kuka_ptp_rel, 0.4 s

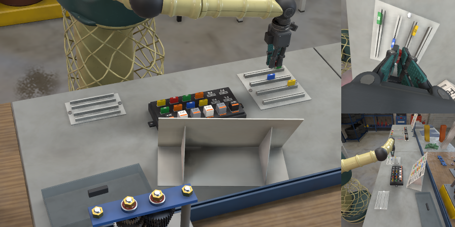R joints 99 1 77 77 102 79 -1, 756 248 118, 1 1 -100, 96 -27 0, 8. Torso joints 622. Base. Camera 1934 -1038 1336, -62 43 -66, 56 83 2

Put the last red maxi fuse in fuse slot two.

PTP_REL {A1 1.52, A2 12.41, A3 -0.42, A4 10.94, A5 -1.06, A6 -0.07, A7 -1.56}
GRIP(0.4)
